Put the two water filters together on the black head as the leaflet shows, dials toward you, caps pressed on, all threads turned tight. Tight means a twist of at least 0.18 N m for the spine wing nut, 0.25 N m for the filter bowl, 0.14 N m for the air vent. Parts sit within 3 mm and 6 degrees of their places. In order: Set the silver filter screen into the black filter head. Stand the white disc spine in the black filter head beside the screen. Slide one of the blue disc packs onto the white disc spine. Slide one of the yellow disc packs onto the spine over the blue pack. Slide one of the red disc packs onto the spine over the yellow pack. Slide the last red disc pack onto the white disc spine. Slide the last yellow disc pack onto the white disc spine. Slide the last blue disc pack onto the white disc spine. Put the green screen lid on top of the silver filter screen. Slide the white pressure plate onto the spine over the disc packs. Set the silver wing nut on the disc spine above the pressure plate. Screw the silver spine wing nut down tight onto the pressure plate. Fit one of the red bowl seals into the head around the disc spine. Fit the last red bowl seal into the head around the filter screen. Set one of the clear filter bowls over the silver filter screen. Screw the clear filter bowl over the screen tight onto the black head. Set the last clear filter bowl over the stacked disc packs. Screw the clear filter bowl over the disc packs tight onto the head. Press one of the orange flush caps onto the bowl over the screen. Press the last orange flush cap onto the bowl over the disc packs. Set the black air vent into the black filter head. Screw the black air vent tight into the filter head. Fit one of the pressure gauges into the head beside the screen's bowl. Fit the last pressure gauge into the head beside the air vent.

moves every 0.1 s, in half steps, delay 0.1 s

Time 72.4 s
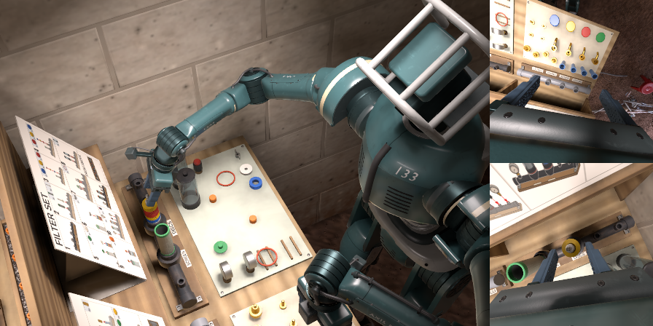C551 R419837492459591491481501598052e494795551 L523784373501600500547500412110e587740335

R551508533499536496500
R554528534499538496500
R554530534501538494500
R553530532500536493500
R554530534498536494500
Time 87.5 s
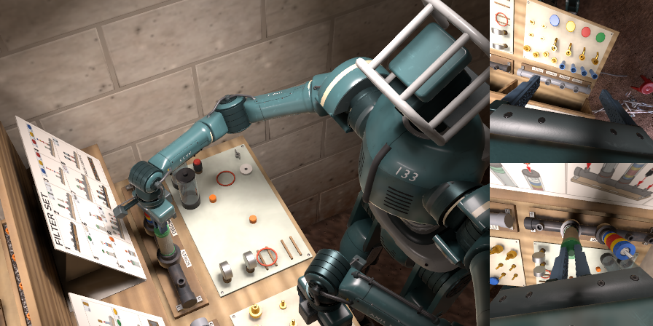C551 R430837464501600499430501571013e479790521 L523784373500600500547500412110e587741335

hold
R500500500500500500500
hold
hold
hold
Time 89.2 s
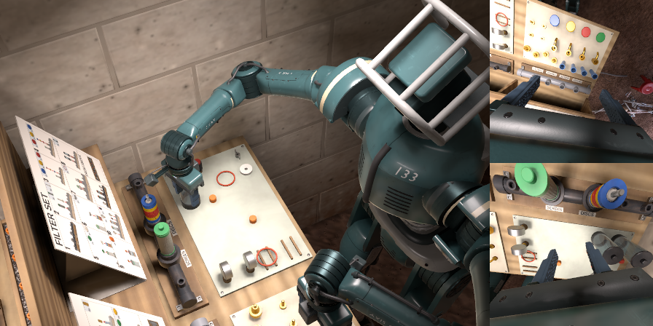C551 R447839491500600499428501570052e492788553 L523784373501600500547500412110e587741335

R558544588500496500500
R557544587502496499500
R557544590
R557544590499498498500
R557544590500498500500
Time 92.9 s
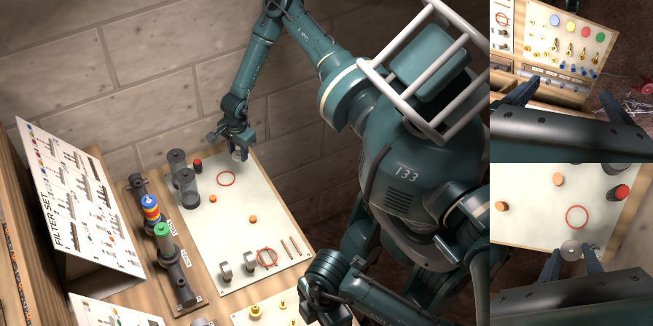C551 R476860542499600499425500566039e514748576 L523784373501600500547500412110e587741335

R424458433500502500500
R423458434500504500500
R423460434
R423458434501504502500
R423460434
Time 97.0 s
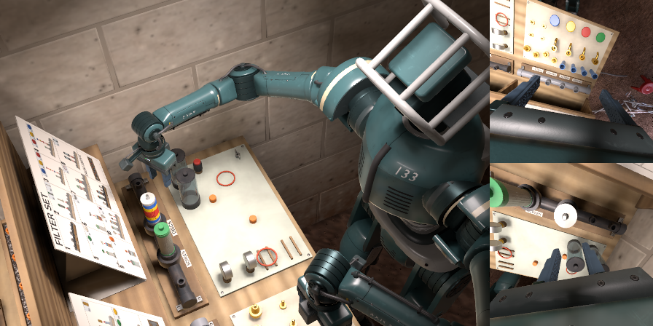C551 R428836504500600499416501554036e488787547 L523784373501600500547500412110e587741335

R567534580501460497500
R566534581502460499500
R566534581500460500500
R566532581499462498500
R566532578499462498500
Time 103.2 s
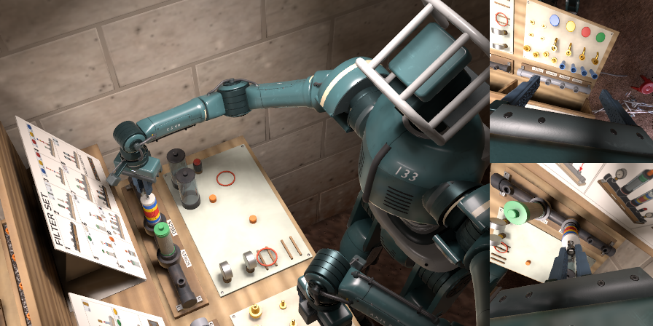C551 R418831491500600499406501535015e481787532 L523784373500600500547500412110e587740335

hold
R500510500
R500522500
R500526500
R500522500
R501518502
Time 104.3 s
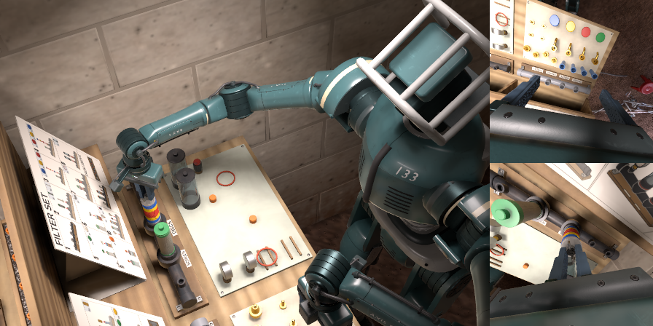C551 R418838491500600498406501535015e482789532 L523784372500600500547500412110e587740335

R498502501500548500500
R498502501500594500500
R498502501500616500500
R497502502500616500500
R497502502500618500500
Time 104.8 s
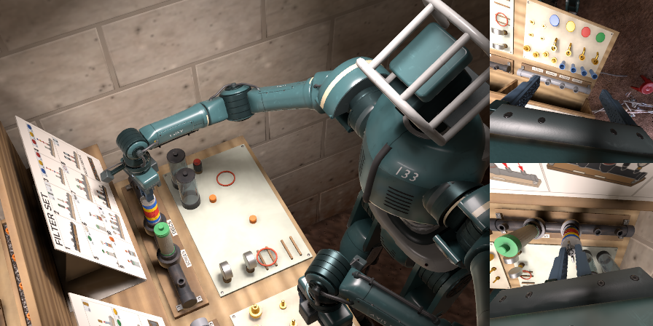C551 R418838490501600498444502583015e482790531 L523784372500600500547500412110e587740335

R497502502500612500529e501516487
R495502503500574500500
hold
R500498500500504500500
hold
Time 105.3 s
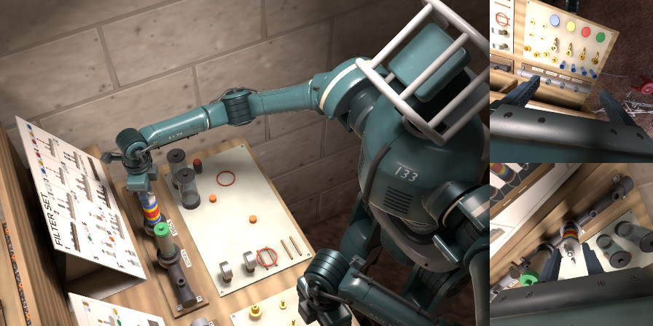C551 R418838491501600498503502600044e483793529 L523784373501600500547500412110e587741335

hold
R499500498500500500500
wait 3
R499498488
R503496479
R517496479500496500500
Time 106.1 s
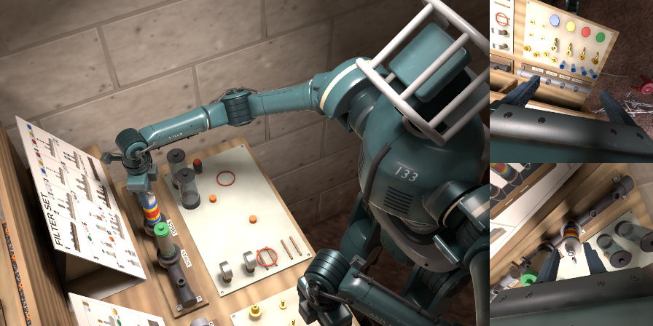C551 R418838490501600498503502600044e482793529 L523784373501600500547500412110e587740335

R533500488500492500500
R536502486500490500500
R528500477500490500500
R510500467500490500500
R493500464500490500500
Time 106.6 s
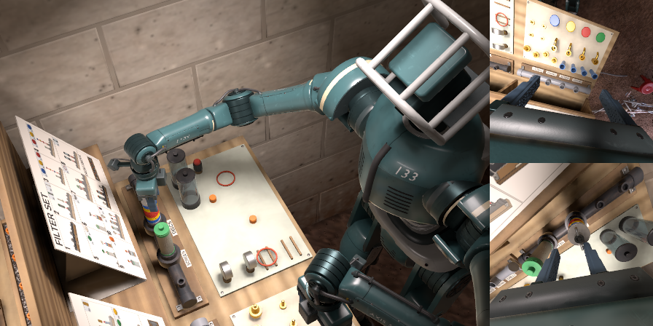C551 R424838485500600498497502600045e484795530 L523784373501600500547500412110e587740335

R476500468500490500500
R465500475500488500500
R457500493500490500500
R456500505500490500500
R464500519498490501500
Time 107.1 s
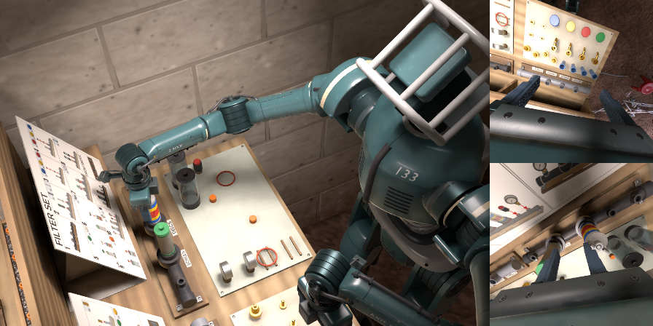C551 R419838479501600499488501599044e480792521 L523784373500600500547500412110e587740335

R475502528498490501500
R491502537501490502500
R505500537501490502500
R523500535500490500500
R538500528500488500500
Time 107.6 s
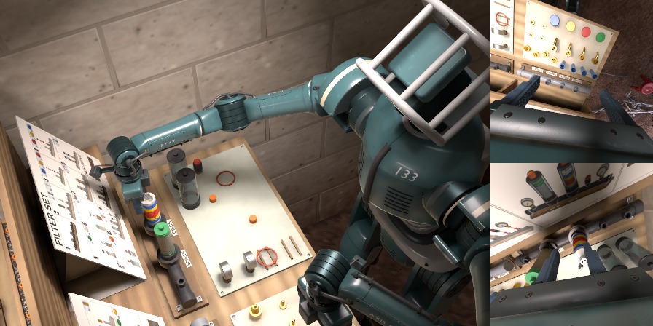C551 R414838485500600499479501598044e479790523 L523784372501600500547500412110e587740335

R547502517502490499500
R550502503502490499500
R543500489500490500500
R532500476499490498500e511516505
R517500467499490498500
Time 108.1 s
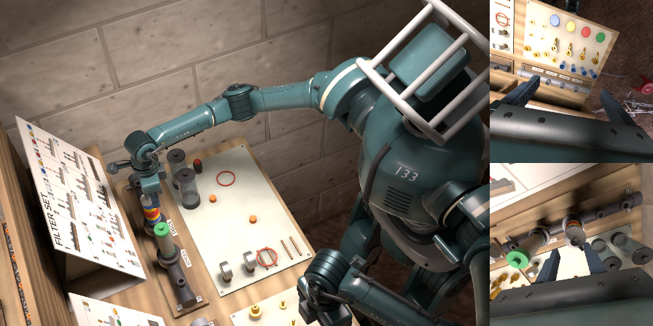C551 R424838489500600499470501595044e484793534 L523784373501600500547500412110e587741335

R503500462499490498500
R486498461500490500500
R472500468500490500500
R461500480500490500500
R456500491498488501500
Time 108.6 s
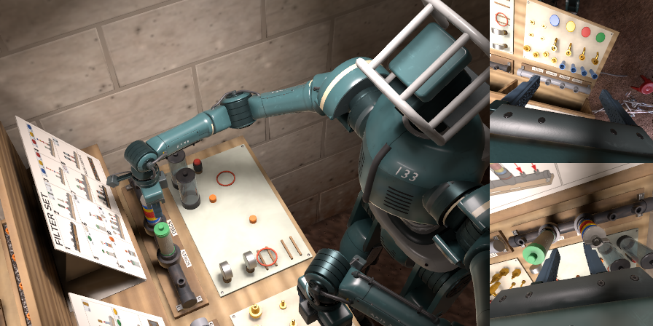C551 R424838480501600499462501592044e482794527 L523784373500600500547500412110e587741335

R461500507498490501500
R468502521500490500500
R483502533501490502500
R497500538501490502500
R512500540500490500500
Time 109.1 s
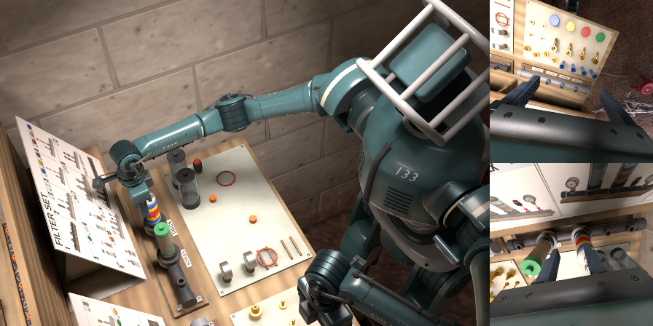C551 R416838482501600498453502588044e479790522 L523784372500600500547500412110e587741335

R527500537500490500500
R539502530500490500500
R545502518500490500500
R544500502500490500500
R540500488502490499500
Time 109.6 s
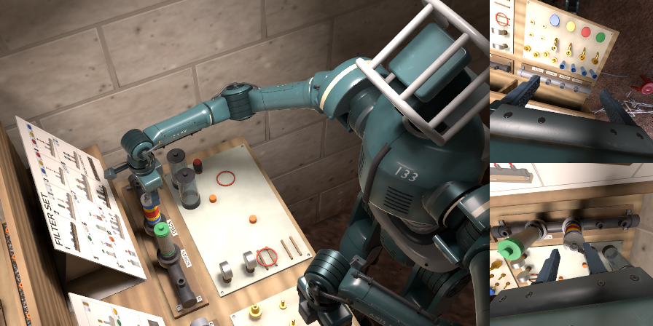C551 R422838490500600498445502583044e484792534 L523784373501600500547500412110e587741335

R528500474501490497500
R513500465499490498500
R495500460500490500500
R482500462500490500500
R469500468500490500500
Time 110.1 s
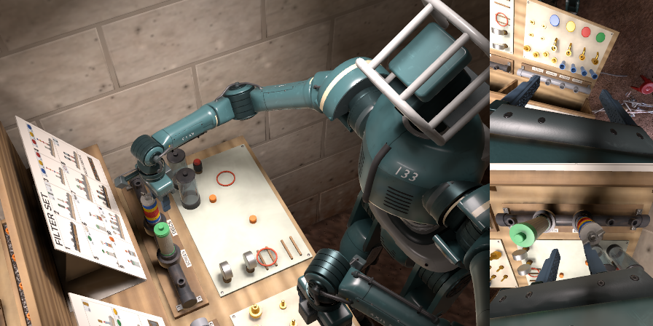C551 R428838484501600499438501578044e484793534 L523784373501600500547500412110e587741335

R461500478498488501500
R459500496498488501500
R464500512500490500500
R473500525500490500500
R484500534500490500500
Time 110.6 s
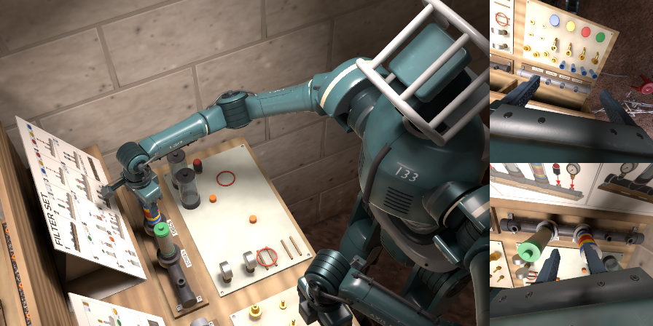C551 R419838480501600499431502572044e480790525 L523784372500600500547500412110e587741335

R500500543501490502500
R515502545501490502500
R529502541500490500500e521512551
R540502531500490500500e523514549
R543500515500490500500
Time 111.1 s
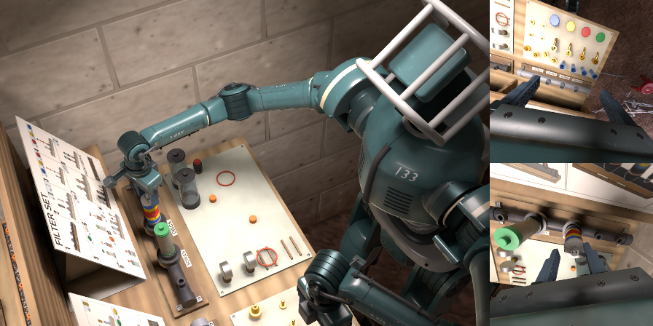C551 R420838490501600499424501565044e482790533 L523784373501600500547500412110e587741335

R541500497500490500500
R533500481499490498500
R522500471499490498500
R508500461500490500500
R494500458500490500500
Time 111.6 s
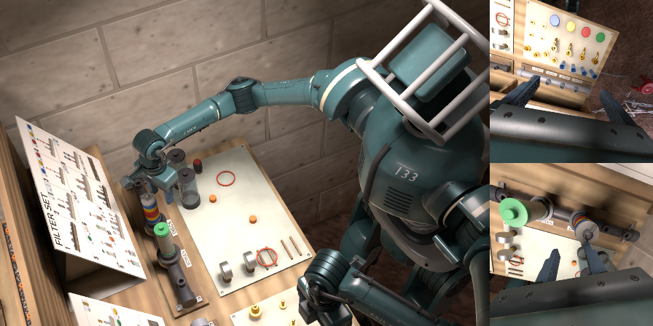C551 R429839489500600498419501558044e486792539 L523784373501600500547500412110e587741335

R480500463500490500500
R469500468499490498500
R463500481500490500500
R461500499500490500500
R468500517500490500500
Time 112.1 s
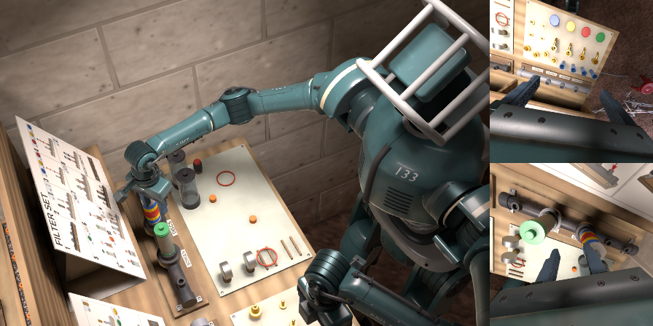C551 R424839481501600499414502551044e482792529 L523784372500600500547500412110e587741335

R474500529498488501500
R489500541499488503500
R503502548501490502500
R518502548502490499500
R522502541502492499500
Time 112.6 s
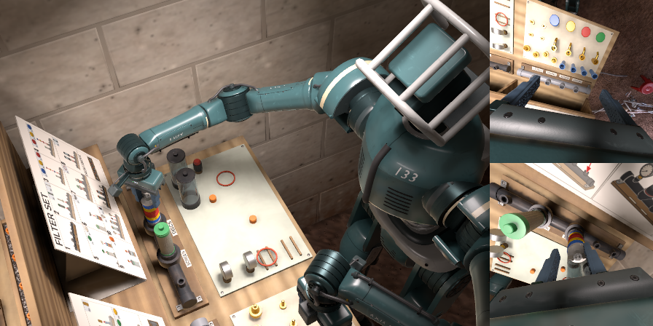C551 R419839488500600498409501542044e482790531 L523784372501600500547500412110e587741335

R503502515
R480500487
R478500481
R490500492
hold
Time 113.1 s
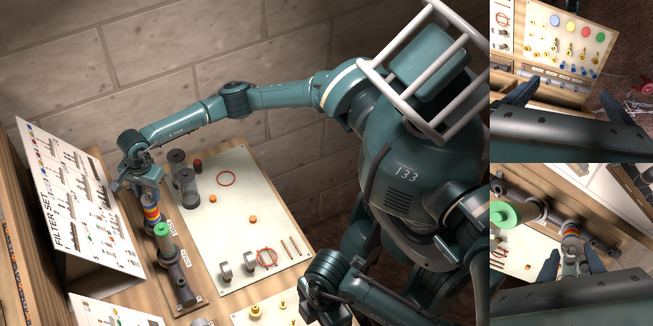C551 R418839490501600499408501538044e482789532 L523784372501600500547500412110e587741335

R500498500500500500468
hold
hold
hold
hold
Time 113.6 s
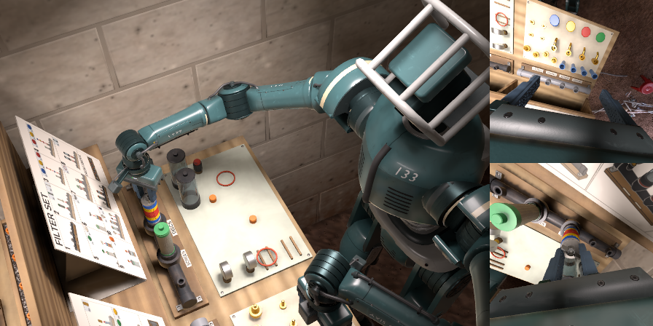C551 R418839490501600499408501538024e481789532 L523784372501600500547500412110e587741335

hold
R498500501500506500500
R498502501500544500497
R498500501500588500500
R498500501500612500500e504516492
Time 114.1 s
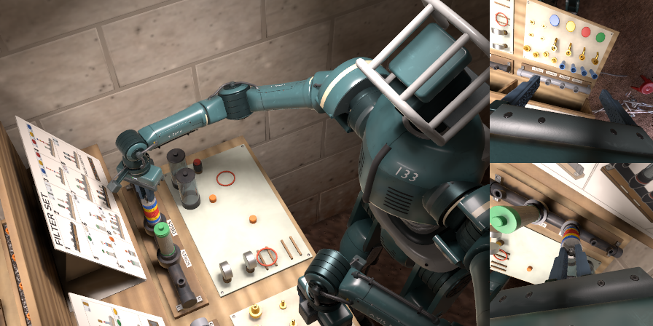C551 R418839490501600499412502548015e481789531 L523784373500600500547500412110e587741335

R498500501500608500500
R498500501501572502500
hold
hold
R498500501500502500500
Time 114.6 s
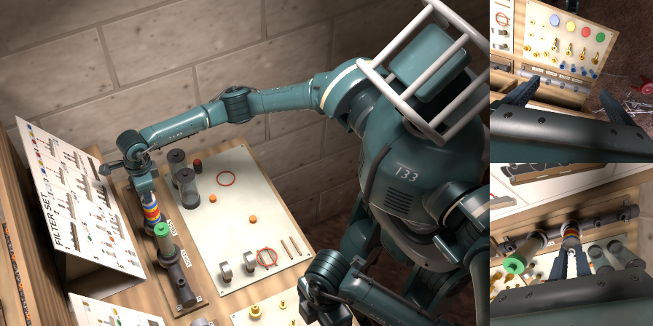C551 R418839490501600499464502593015e482792530 L523784373500600500547500412110e587741335

R498500501500502500529
hold
hold
hold
hold
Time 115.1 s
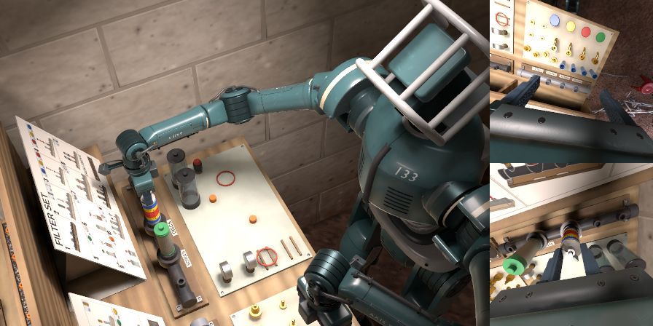C551 R418839491501600499465502593038e482792530 L523784373501600500547500412110e587741335

hold
hold
hold
R500472500
R504442499498498501500
R515430497496488505500
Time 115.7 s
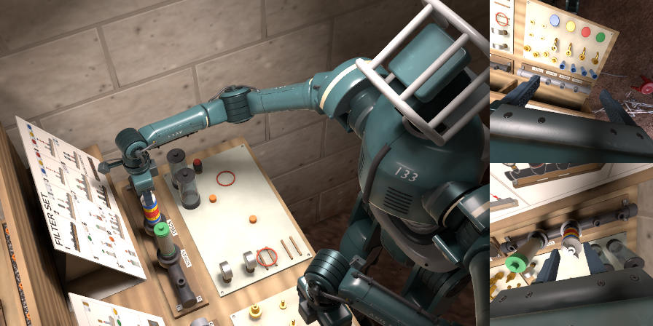C551 R418835490501600499464502593044e482791530 L523784373501600500547500412110e587741335

R528446496491476508467
R536480493488468510500
R539512491488466510500
R541528490488466510500
R543528489486466512500
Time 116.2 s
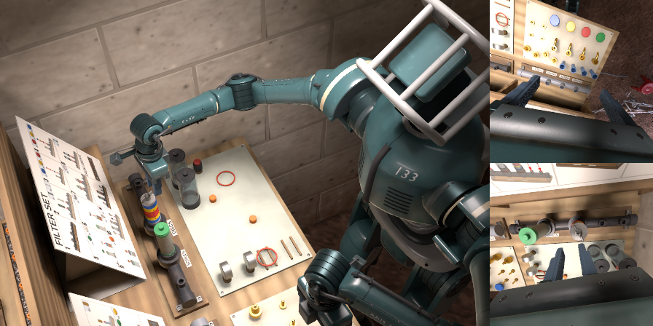C551 R426828489493599489444505582022e486790540 L523784373501600500547500412110e587741335

R544528490486466514500
R544530490486464514500
R541528490487464513500e539508544
R541528490487466513500
R543528489487466516500
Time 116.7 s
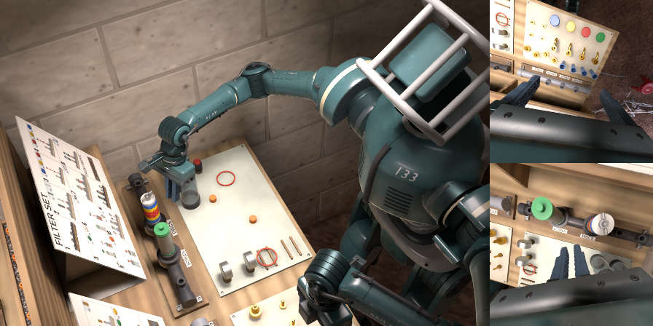C551 R437836486486596474420505560011e495793554 L523784373500600500547500412110e587741335

R544528490487466516500
R544528490488466515500
R544528490488466515500
R543526489488466518500
R544526490488466518500
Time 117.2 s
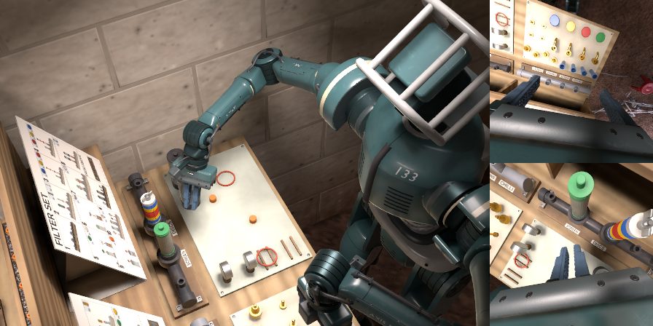C551 R448843484483589459406497534011e504790564 L523784373501600500547500412110e587741335

R544528490488468518500
R544528490488468518500
R546526489488468518500
R546526489490466518500
R545526492490466518500
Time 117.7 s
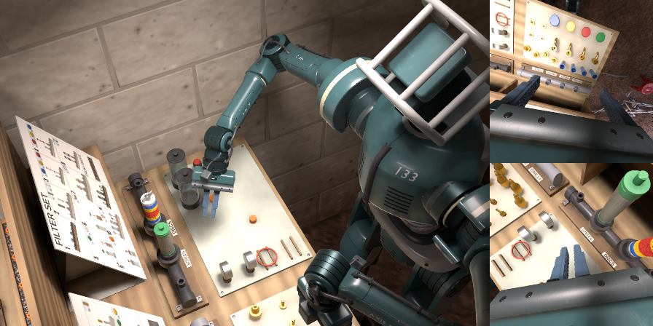C551 R459850482482581445402482507011e510785571 L523784373501600500547500412110e587741335

R545526492489468519500
R545528492490468521500
R545528492492468520500
R545526492492468520500
R545526492491470523500
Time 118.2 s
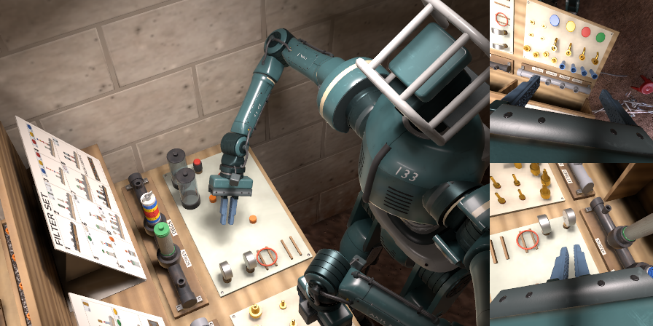C551 R471857480485573433409464481011e514782574 L523784373501600500547500412110e587741335

R548526492491470523500
R545526492493468522500
R545528492494468523500
R545528492494470523500
R546526494494470523500
